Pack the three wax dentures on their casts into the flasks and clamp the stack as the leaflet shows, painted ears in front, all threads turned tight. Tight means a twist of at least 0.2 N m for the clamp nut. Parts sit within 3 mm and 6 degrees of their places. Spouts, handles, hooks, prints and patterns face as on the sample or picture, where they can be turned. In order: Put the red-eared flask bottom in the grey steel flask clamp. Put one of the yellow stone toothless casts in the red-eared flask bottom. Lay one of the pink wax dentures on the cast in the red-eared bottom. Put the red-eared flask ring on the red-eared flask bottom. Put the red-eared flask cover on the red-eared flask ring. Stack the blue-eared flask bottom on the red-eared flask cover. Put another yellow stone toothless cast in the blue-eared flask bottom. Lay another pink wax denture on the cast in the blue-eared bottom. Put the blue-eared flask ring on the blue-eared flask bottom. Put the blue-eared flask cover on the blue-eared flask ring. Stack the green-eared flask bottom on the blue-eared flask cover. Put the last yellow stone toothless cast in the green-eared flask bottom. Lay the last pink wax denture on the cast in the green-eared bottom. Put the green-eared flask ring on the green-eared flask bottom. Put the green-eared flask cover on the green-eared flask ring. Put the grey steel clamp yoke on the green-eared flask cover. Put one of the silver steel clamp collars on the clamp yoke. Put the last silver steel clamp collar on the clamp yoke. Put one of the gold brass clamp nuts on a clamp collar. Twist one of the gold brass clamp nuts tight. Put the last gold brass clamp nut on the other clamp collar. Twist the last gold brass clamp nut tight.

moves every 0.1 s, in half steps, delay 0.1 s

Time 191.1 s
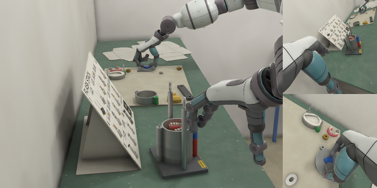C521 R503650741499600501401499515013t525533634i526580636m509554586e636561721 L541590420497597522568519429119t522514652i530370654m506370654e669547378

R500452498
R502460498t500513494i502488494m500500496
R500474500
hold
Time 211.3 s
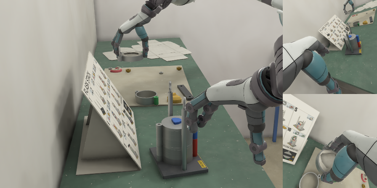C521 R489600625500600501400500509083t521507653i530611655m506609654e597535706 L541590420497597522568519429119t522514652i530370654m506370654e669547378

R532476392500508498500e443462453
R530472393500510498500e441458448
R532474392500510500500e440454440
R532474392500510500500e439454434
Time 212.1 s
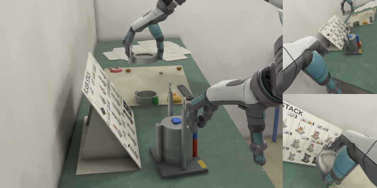C521 R502589579500600500403500524083t521507653i531611655m506610654e572517681 L541590420497597522568518429119t522514652i530370654m506370654e669547378

R532476392500508500500e450454404
R532476392500508500500e452462400
R532476392500510500500e456464396
R530480393500510498500e459468393
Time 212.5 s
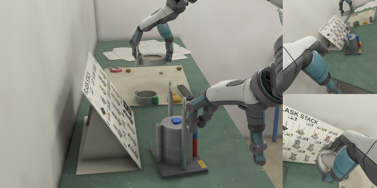C521 R509585556500600500405500531083t521507653i531611655m506610654e561508661 L541590420497597522568518429119t522514652i530370654m506370654e669547378

R532484392500508498500e463474391
R532488392500506500500e469476388
R531490390500506500500e473480386
R532494392500506500500e477486388
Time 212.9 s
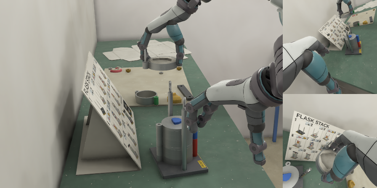C521 R515582533500600500407500536083t521507653i531611655m506610654e553502638 L541590420497597522568518429119t522514652i530370654m506370654e669547378

R532502394e481492389
R527520403t503536496e482504399
R522542419498500500500e481518411
R515574452e478536438
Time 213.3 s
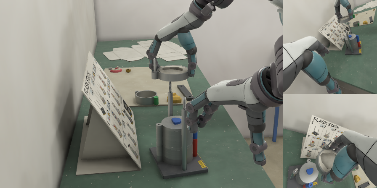C521 R522584511501600501408500539083t521507653i531611655m506609654e549500614 L542590420497597522568518429119t522514652i530370654m506370654e669547378

R506594481e476546462
R502602498e476552476
R498590502e480546482
R500568502
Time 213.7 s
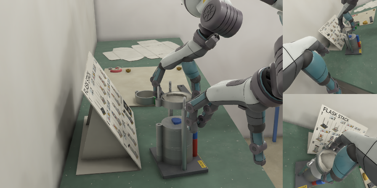C521 R523604507501600500408500539083t521507653i531611655m506609654e544509604 L541590420497597522568519429119t522514652i530370654m506370654e669547378

R500542500
R502516500
hold
R500498502
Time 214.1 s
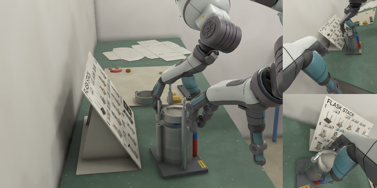C521 R523612507500600500408500539083t521507653i531611655m506609654e542515602 L541590420497597523568519429119t522514652i530370654m506370654e669547378

hold
hold
hold
R502504500502502500500
R502510500504504502500
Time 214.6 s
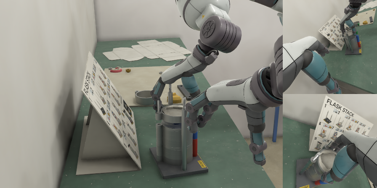C521 R523612507500600500408500539083t521507653i531611655m506609654e542515603 L541590420497597522568519429119t522514652i530370654m506370654e669547378

R500514500
R500514498
R500514498
R500510500
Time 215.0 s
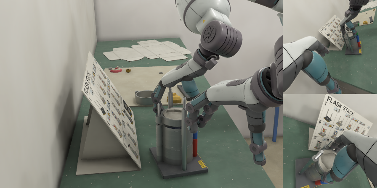C521 R523615507500600502408499540083t521507653i531611655m506609654e541517600 L541590420497597523568519429119t522514652i530370654m506370654e669547378

R500504500t504536496i498476499
hold
hold
R500502500t501518499i500488500m500493499
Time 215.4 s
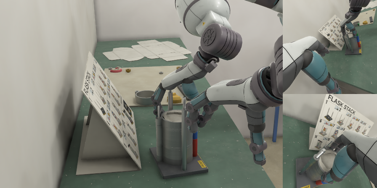C521 R523616507500600502408499540083t522507653i530611655m506609654e541518600 L541590420497597522568519429119t522514652i530370654m506370654e669547378

Rt499500500i501500500m501500500
R500500500500500500500t499500500m500501500
Rt499500500i500501500m500501500
Rt500501500i500501500m500501500
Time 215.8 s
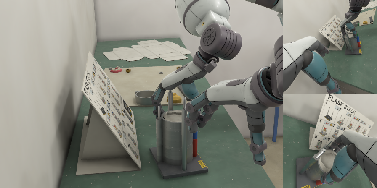C521 R523616507500600502408500540088t521504653i531613655m506611654e541518600 L541590420497597523568519429119t522514652i530370654m506370654e669547378

Rt500500501i500501500m500501500
Rt500496500i500505500m500505500
Rt500492500i499507500m500507500
Rt500494500i499505500
Rt500497500i500501500
Rt500501500i500499500
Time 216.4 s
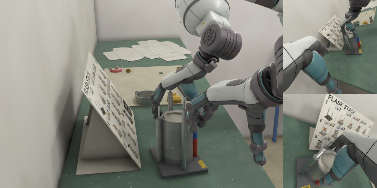C521 R523616507500600502408499540100t521498653i530618655m506618654e541518600 L541590420497597522568519429119t522514652i530370654m506370654e669547378

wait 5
R500494500
R500482500e506484499
R500460500e511472505
R500432500e515460515
R500410502e518456522
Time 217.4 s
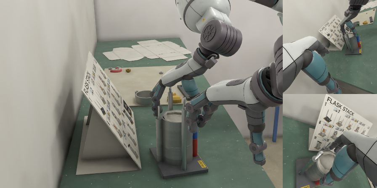C521 R523612507500600502408499540100t521498653i530618655m506618654e542515601 L541590420497597523568519429119t522514652i530370654m506370654e669547378

R501396506e525446526
R503400526500498500500e526446544
R503414552500492500500e527454572
R503438574500484500500e526470598
